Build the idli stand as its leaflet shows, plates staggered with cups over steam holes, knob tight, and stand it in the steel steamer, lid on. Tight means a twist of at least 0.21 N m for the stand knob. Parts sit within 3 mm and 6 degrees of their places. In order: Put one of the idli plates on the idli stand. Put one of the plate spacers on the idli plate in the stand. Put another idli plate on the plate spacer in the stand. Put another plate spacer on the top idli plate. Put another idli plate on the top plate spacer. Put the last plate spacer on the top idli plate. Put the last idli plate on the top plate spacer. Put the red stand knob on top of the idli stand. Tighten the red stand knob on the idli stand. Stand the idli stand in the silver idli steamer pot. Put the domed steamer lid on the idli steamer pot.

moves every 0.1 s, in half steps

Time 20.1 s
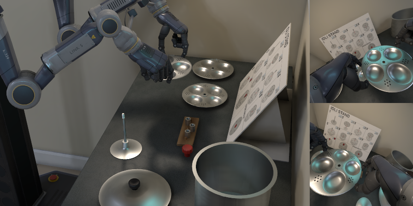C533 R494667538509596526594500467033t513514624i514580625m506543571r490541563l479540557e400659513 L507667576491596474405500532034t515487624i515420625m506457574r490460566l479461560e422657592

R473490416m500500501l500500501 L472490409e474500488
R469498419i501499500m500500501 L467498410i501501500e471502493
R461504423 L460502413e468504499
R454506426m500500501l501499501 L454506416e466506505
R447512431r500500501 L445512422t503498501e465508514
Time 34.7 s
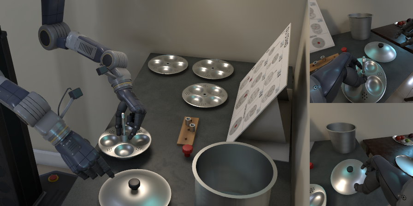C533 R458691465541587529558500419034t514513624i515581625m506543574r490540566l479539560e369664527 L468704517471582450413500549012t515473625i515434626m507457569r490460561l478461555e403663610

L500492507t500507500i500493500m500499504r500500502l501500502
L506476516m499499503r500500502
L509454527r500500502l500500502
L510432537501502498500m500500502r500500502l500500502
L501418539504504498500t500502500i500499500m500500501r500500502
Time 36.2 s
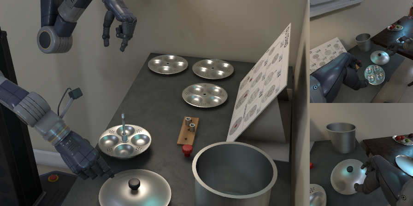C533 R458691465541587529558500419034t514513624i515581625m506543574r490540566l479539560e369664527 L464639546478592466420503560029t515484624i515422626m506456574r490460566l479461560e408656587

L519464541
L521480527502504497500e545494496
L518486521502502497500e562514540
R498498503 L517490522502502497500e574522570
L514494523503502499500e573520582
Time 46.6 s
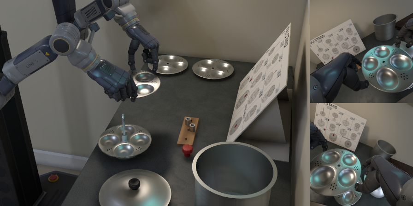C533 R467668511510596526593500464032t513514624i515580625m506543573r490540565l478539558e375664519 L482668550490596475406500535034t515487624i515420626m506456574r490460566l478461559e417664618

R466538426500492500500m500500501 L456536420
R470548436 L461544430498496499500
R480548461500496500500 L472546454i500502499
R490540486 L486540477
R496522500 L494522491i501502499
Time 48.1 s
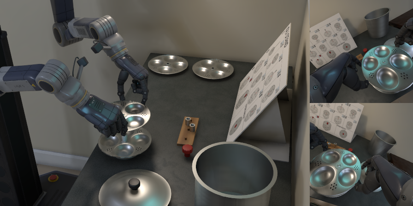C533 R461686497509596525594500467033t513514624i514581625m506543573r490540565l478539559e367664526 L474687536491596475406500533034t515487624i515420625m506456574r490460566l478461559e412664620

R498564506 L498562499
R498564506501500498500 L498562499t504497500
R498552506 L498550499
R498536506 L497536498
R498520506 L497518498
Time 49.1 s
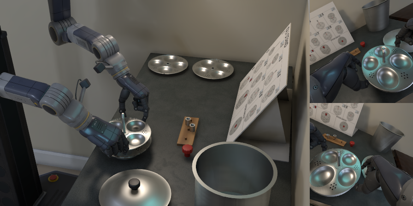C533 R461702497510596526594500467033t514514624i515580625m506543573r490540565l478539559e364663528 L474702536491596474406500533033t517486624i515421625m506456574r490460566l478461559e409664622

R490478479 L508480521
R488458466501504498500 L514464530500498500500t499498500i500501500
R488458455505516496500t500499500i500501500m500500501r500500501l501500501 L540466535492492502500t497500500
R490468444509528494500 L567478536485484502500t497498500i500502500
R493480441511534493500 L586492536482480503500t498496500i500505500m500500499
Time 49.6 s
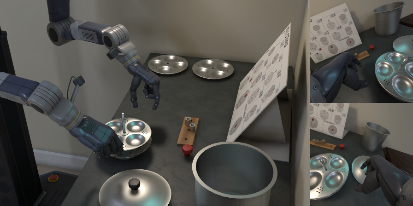C533 R459693485517594529588498453033t515513624i515580625m506543574r490540566l479539559e367663528 L486695544492594466403501525029t515484624i515423625m506456574r490460566l478461559e408664622

R493488444513536491500 L595504537479478503500t499497500i500503500m500500499
R494492446511536490500 L598508536476476504500t500495500i500505500
R494494446511536490500 L597510533476476504500t501488498i501511498m500500497r500500497l501500498
R494494446513534491500 L596516528477476502500t500499500i500502500m500500501r499500500l501500500
R493494448511534493500 L589524521480478502500t500493499i500508499m500500499r500500499l501500499
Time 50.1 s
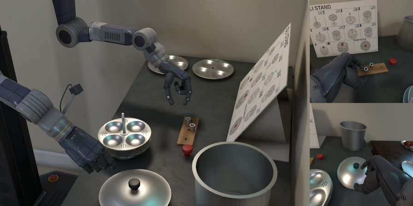C533 R458691471533589531570499429034t515513624i515580625m506543574r490540566l479539559e368664527 L510698551497585448400501506015t516474623i516432624m506457572r490460564l479461558e417664618

R494494458507528493500 L556532502487486501500t499504501i499496501m500500502r500500502l500500501
R496496473506518494500 L520532487r500500501
R496496488504510498500 L500520486
hold
hold
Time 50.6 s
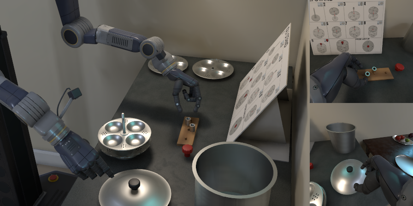C533 R457690464541586530558500419034t515513624i515581625m506543574r490540566l479539559e369664527 L518704550500582443400500500020t515478624i515428625m506457574r490460566l479461559e422663616

R499500502
L498502499t500499500i500501500
L498514492
L498524485
L498530480498498499500i500501500
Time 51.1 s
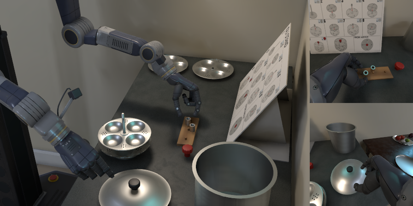C533 R458691464541586530559500419034t515513624i515581625m506543574r490540566l479539559e369664527 L518707548500582443400500500019t515477624i515429625m506457574r490460566l479461559e423663615

L500528481
L499516490
hold
hold
Lt500496500i500504500
Lt500495500i500505500
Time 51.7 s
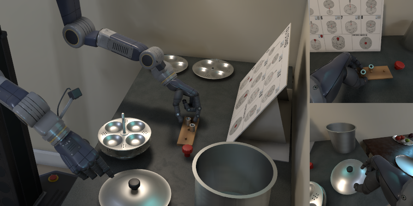C533 R458691464541586529559500419034t515513624i515581625m506543574r490540566l479539559e369664527 L518711545501582442400500499018t515476624i515430626m506457574r490460566l479461559e424662614

Li500505500
Lt500496500i500505500
Lt500496500i500505500
Lt500496500i500506500
Lt500496500i500506500
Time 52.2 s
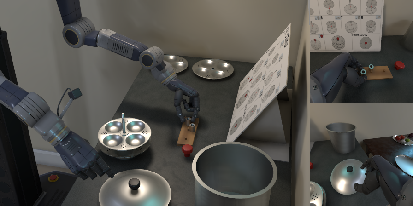C533 R458691464541586530559500419034t515513624i515581625m506543574r490540566l479539559e369664527 L518711545501582442400500499007t515469624i515439626m506457574r490460566l479461559e424662614

Lt500496500i501506500
Lt500498500i500503499
Lt500494498i501507497m500500499r500500499l500500499
Lt501489496i502511495m500500497r500500497l501500497
Lt501488496
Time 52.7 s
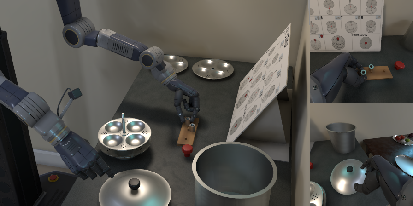C533 R458691464541586530559500419034t515513624i515581625m506543574r490540566l479539559e369664527 L518711545501582442400500499005t515469624i516442625m506456573r490460565l479461558e424662614

Li502510497m500500497r500500497
L498486499t501488497m500500497r500500497l501500498
L495472497500502500500m500500497l500500498
L479460492500506500500m500500497r500500497l500500498
L461452480500512500500i501512496m500500497r500500497l500500498
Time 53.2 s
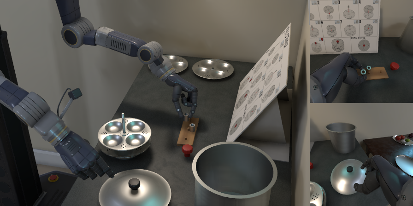C533 R458691464541586530559500419034t515513624i515581625m506543574r490540566l479539559e369664527 L515705544499582443400500502004t515468624i516441626m506456568r490460560l479461554e423663615

L440448467500518500500
L427446458500522500500m500500497r500499498l500499498
L424446456500524500500
L424448456500524500500
L424448456499524502500m500499498r500499499l500499499
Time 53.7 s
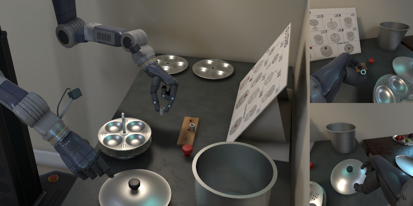C533 R457691464541586530559500419034t515513624i515581625m506543574r490540566l479539559e369664527 L495690532488582444403501522004t515468624i516441625m506456564r490459558l479460552e417663617

L422448458499524502500
L424446456500524500500
L424448456500524500500i502511497r499499499l500499499
L422448455500524500500
L427454458500524500500
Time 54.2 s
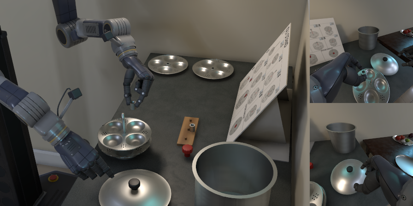C533 R458691464541586530559500419034t515513624i515581625m506543574r490540566l479539559e369664527 L474676520476582448410501543005t515468624i516441626m506455563r490458556l478458551e417663616

L447482471499518502500
L469508485499510502500
L486512496
hold
hold
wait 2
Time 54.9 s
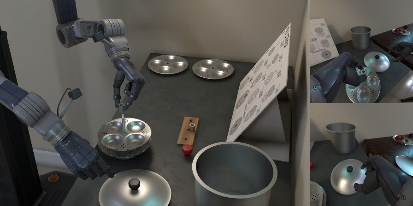C533 R458691464541586530559500419034t515513624i515581625m506543574r490540566l479539559e369664527 L468677517472582450413500549005t515468624i516441626m506455563r490458556l478458551e417663616

hold
L501498503
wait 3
L499508502
L499518502
L498530503
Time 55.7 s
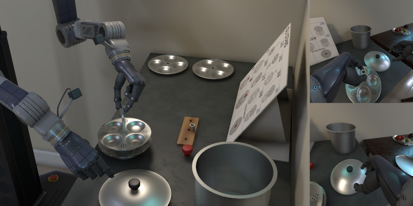C533 R458691464541586530559500419034t515513624i515581625m506543574r490540566l479539559e369664527 L468679517472582450413500549005t515468624i516441626m506455563r490458556l478458551e417664616

L498540503
L499556502
L499568502
L499562502
L499544502
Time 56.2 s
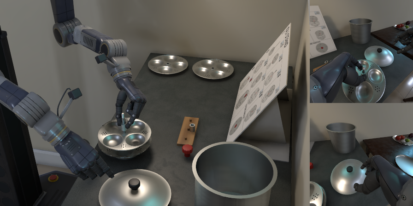C533 R458691464541586530559500419034t515513624i515581625m506543574r490540566l479539559e369664527 L468695517472582450413500549005t515468624i516441626m506455563r490458556l478458551e414664619

L499524502
Lt502489497i501511496r500499499
hold
hold
Lt501492498i501508498
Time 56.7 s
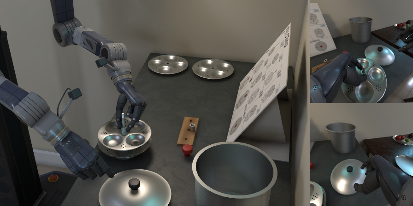C533 R458691464541586530559500419034t515513624i515581625m506543574r490540566l479539559e369664527 L468697517472582450413500549005t516468624i516441626m506455563r490457556l478458551e413664619

Lt500498499i500502499
Lt500501500i500499500
Lt500502500i500498500
Lt500503500i500497500
Lt499504500i499495500m500500501r500501501l500500501
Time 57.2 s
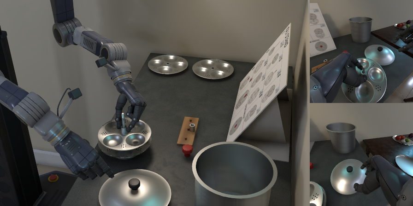C533 R458691464541586530559500419034t515513624i515581625m506543574r490540566l479539559e369664527 L468697517472582450413500549010t516471624i516438626m506455563r490457556l478458551e413664619

Lt499504500i499494500m500499504r500502504l500501501
Lt500501500m500500505r500501504l501502505
Lm500501508r500501507l501502506
Ll500501504
L500496504t500504500i500497500m500500502r500500503l500500503
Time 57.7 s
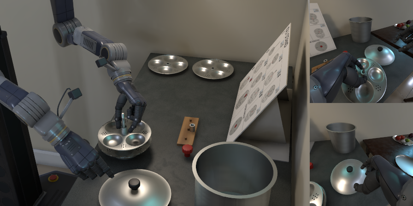C533 R458691464541586530559500419034t515513624i515581625m506543574r490540566l479539559e369664527 L468697517472582450413500549014t515473624i515432626m507456572r490459563l478460557e413664619

L504482512t499506500i500494500m500500502r500500502
L510466525t499504500i500497500r500500502l501500502
L517456544501500498500t500504500i500496500
L521458561503498499500t500503500m500500502
L524474582506496499500t500504500i500497500l500501501
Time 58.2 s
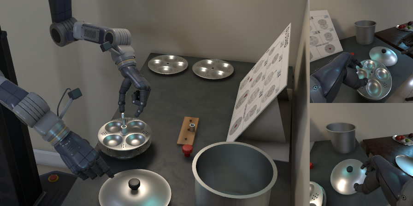C533 R458691464541586530559500419034t515513624i515581625m506543574r490540566l479539559e369664527 L473688528473583451412500548024t515480624i515426626m507456574r490459565l479460559e411664620

L524490596507496497500i500497500
L524498600509496496500t500503500
L523502602509494496500i500498499r500500501
L523502602509494496500
L525500603509494496500t500501500i500498500
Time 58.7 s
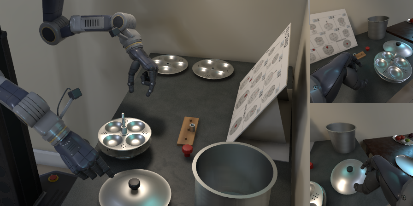C533 R458691465541586530559500419034t515513624i515581625m506543574r490540566l479539559e369664527 L480688556479587456410499543028t515483624i515423625m507456574r490459566l478461560e401664624

L526500602509494496500i500499500
L524500600508496498500
L523500602509496496500
L525500603509494496500
L526498602509494496500
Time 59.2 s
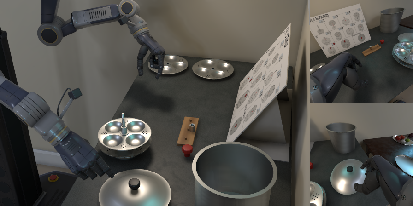C533 R458691465541586530559500419034t515513624i515581625m506543574r490540566l479539559e369664526 L487688581483591462408499539029t514483624i515423625m507456574r490459566l478461560e398663622

L526498602509494496500
L523500602509494496500
L523504602509494496500
L524506600509494496500
L524510600509494496500
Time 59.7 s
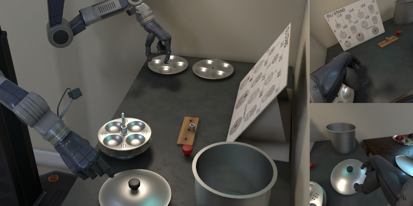C533 R458690465541586530559500419034t515513624i515581625m506543574r490540566l479539559e369664526 L495689612489595469406500533029t514483624i515423625m507456574r490459566l478461560e405664619

L524516600509494496500
L523520598509494496500
L522526597509494496500
L522532597509494496500
L522540592509494496500
